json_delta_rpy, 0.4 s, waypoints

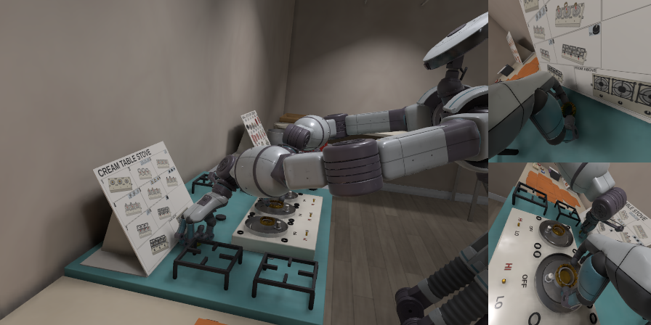R 651 77 82, 0 1 -100, 50 87 1, 38, tips 21 18 146, 22 98 148, 9 54 81. L 840 353 0, 0 2 -100, -50 -86 -2, 17, tips 24 -32 133, 26 -85 134, 8 -54 86. Base. Camera 480 1356 532, 22 -95 -24, -97 -24 8

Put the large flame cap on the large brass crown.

{"right": {"position": {"x": 21.2, "y": -35.9, "z": 24.6}, "rotation": {"roll": -0.1, "pitch": 0.0, "yaw": 1.4}, "grip": 0.36, "thumb": {"thumb_x": 0.3, "thumb_y": -3.6, "thumb_z": 2.6}, "index": {"index_x": -0.4, "index_y": 2.5, "index_z": 1.4}, "middle": {"middle_x": 0.0, "middle_y": 0.1, "middle_z": 10.2}}, "left": {"position": {"x": -17.3, "y": -42.7, "z": 69.9}, "rotation": {"roll": -0.1, "pitch": -0.1, "yaw": -10.6}, "grip": 0.02, "thumb": {"thumb_x": 0.1, "thumb_y": -9.0, "thumb_z": -2.5}, "index": {"index_x": 0.9, "index_y": 9.1, "index_z": -2.8}, "middle": {"middle_x": 0.0, "middle_y": 0.1, "middle_z": -5.6}}, "base": {"forward": 0.0, "left": 0.1, "turn_left": 0.0}}
